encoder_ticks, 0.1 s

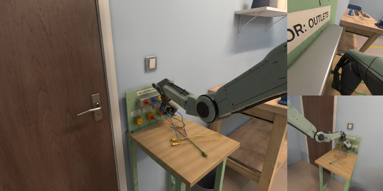R joints -35 42 53 -23 -74 94, 729 380 65, 12 40 -91, 66 -72 -23, 0, tips 18 46 127, 24 71 131, 8 54 76, -13 52 68. Torso joints 665. Base. Camera -248 295 546, 92 20 -33, 20 -98 -4
1651,2525,2649,1788,1200,3116,0,18,46,127,24,71,131,8,54,76,-13,52,68,665,0,0,2048

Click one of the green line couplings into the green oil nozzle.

1646,2540,2626,1787,1214,3120,0,27,69,112,30,45,112,8,54,76,-13,51,68,665,0,0,2048
